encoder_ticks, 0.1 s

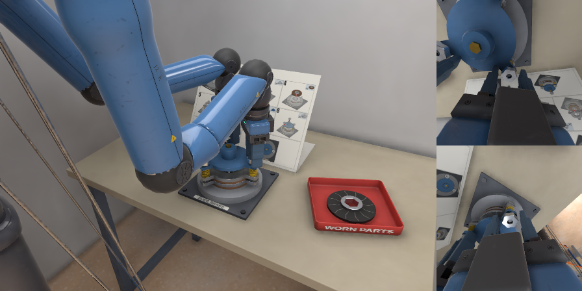R joints -4 3 105 0 -107 45, 449 -190 121, 0 0 -100, -66 -75 -1, 45. L joints -34 25 74 0 -99 -158, 498 -68 120, 0 0 -100, 20 98 0, 45. Torso joints 830. Base. Camera -140 -574 586, 65 56 -52, 63 -77 -4
2004,2081,3239,2051,826,2560,45,1660,2329,2894,2049,921,256,45,830,0,0,2048

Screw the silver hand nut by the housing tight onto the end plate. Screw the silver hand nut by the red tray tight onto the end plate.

2001,2083,3235,2046,825,2237,45,1660,2330,2891,2049,922,580,45,830,0,0,2048
